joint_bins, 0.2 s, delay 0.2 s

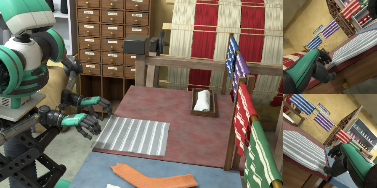R joints 5 50 -52 141 -53 -68 81, 414 -120 851, 69 0 -73, 73 -1 69, 40, tips 15 20 125, 21 74 126, 4 74 126, -13 75 122, -28 77 109. L joints 20 54 -73 137 -56 -78 91, 393 116 818, 68 1 -73, -73 -1 -68, 40, tips 15 -20 124, 21 -74 125, 4 -74 125, -13 -75 122, -27 -77 109. Torso joints 210. Base. Camera 796 -1200 1513, -15 91 -39, 98 18 3

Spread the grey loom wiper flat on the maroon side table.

125 129 126 128 123 127 129 104 128 128 128 128 128 128 128 128 128 128 128 128 128 128 128 127 128 127 127 124 128 130 105 128 128 128 128 128 128 128 128 128 128 128 128 128 128 128 128 128 128 128
